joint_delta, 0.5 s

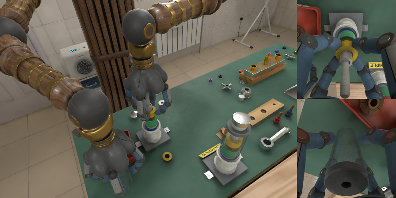R joints 20 75 -89 56 77 -82 -50, 860 -141 74, 0 1 -100, 6 100 1, 62, tips 0 -41 179, 42 0 179, 0 41 179, -41 0 179. L joints 22 78 -88 87 78 -91 30, 720 10 159, 0 0 -100, -82 57 0, 37, tips 0 28 178, 28 1 177, 0 -28 178, -28 0 178. Torso joints 398. Base. Camera 1146 -83 601, -73 16 -67, 30 95 -10

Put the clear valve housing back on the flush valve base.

R500500500499500500499475t500514496i484500495m500484495r518499495 L500500500500500500500508t500504500i504500500m500497499r495500500 B500500500
